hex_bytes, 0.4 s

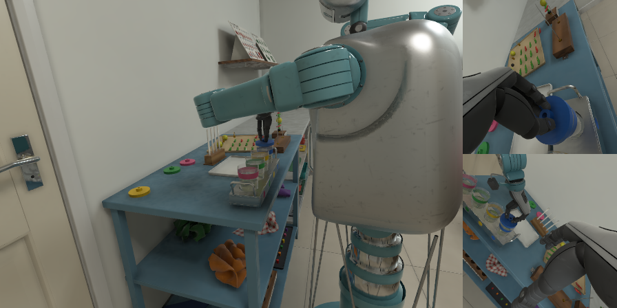R 366 47 1061, 0 100 0, -98 0 17, 96, tips 15 -12 123, 21 106 124, 4 106 125. L 121 232 998, 0 100 0, 15 0 -99, 13, tips 15 -26 124, 22 -53 125, 4 -54 125. Base. Camera 378, -2 28 96, 100 7 0

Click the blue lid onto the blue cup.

80080080080080080000080080080080080080080080080080B7C58A97C582E801FFF8007EA7FF7FF80E7FD800800800800800800
